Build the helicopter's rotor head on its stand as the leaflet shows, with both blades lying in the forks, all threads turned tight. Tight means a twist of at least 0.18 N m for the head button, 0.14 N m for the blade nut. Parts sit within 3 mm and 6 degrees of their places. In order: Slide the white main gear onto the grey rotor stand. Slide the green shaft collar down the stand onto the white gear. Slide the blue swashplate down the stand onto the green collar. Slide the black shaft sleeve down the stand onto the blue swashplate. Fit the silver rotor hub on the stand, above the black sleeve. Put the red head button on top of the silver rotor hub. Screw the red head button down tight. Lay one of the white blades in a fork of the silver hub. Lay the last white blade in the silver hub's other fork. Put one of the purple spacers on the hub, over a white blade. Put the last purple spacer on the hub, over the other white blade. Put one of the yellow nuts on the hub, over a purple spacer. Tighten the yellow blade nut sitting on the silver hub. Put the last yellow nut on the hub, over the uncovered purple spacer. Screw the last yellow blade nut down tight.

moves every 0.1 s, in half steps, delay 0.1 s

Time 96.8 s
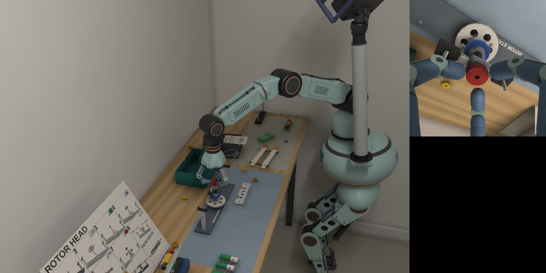C529 R496728570500600500476500403031t500476633i520512632m480512632e570645611

R500500500499382502500
R500500500499382502500
R500500500500382500500
R500500500500382500500
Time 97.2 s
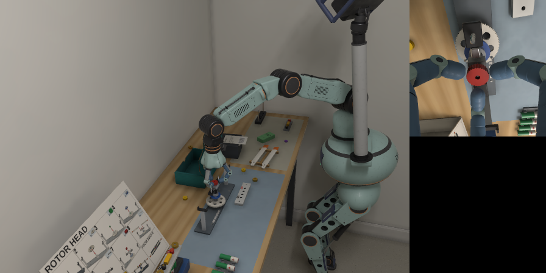C529 R496729570500600499562500422031t500476633i520512632m480512632e570645611

R500502500499380502500t500505500i496498500m504497500
R500504500499380502500
R500502500499390502500t500505500i496498500m504498500
R500502500500432500500t500504500i496498500m504498500
